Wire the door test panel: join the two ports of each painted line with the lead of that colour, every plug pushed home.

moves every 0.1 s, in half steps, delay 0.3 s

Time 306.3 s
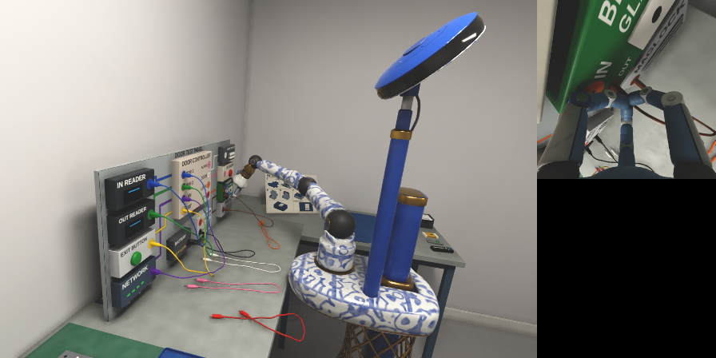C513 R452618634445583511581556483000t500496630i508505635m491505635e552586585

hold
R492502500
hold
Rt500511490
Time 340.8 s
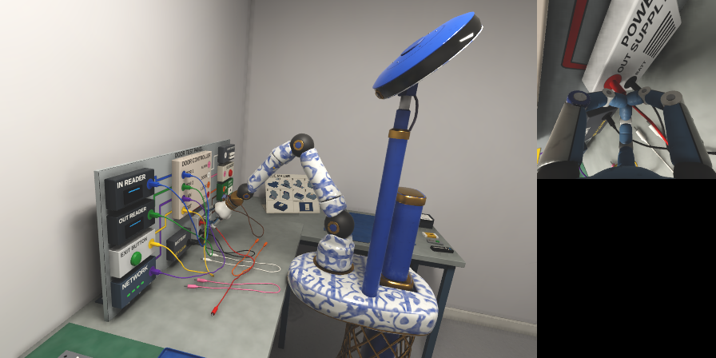C513 R437632560432572514571569486000t500492631i507502634m492502634e534529533

R563470473500488498500m495503501
R585480451500476496500i502501500
R585488435498468496500
R570496426498464494500
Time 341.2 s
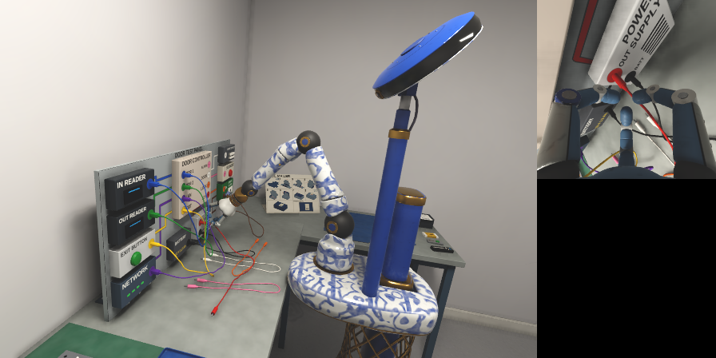C513 R446626557432572512571569488022t500481633i517510633m483510633e544524533

R561498414498460494500e604542612
R557496403498454496500e593564617
R554500389500448494500e568580612
R546504385500446494500
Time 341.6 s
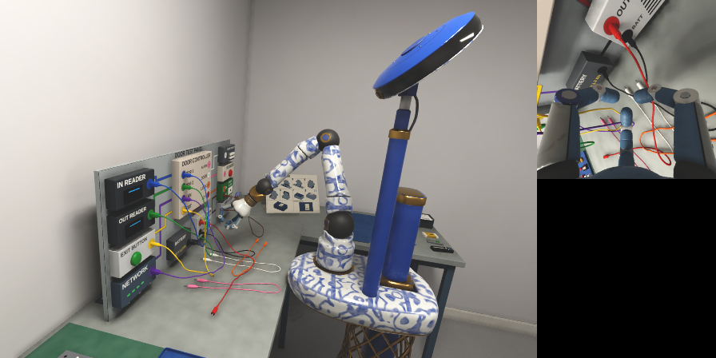C513 R462625541434575495575566507023t500481633i517510632m483510633e565525547

R540510382500444492500
R535514378502442492500
R529518376502442492500
R525524374502442494500
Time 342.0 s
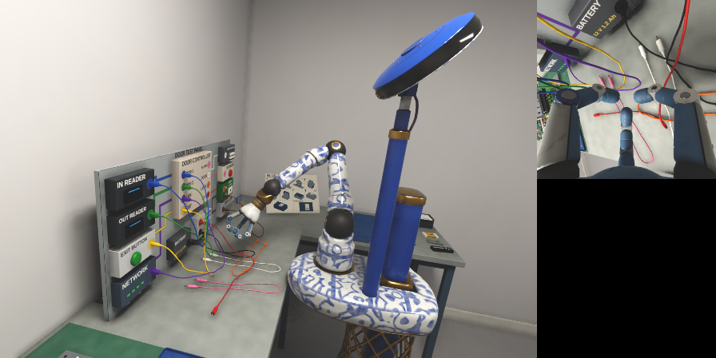C513 R473626517444578473570562536023t500481633i517510632m483510633e573540565

R519530377504444494500
R515534377504448494500
R503542380504450496500
R492552384504452496500
